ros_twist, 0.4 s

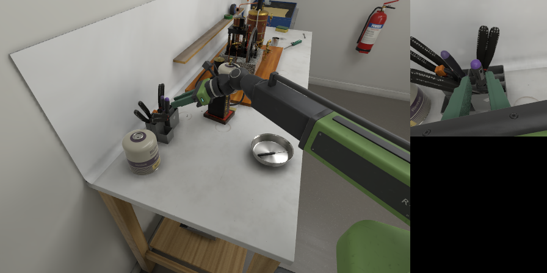R 406 785 131, -14 87 -48, 99 16 -1, 25. Camera -206 435 595, 69 26 -68, 36 -93 1

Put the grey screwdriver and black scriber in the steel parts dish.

twist: {linear: {x: -0.008, y: 0.052, z: -0.003}, angular: {x: 0.00, y: 0.00, z: 0.04}}
gripper: {position: 0.025}
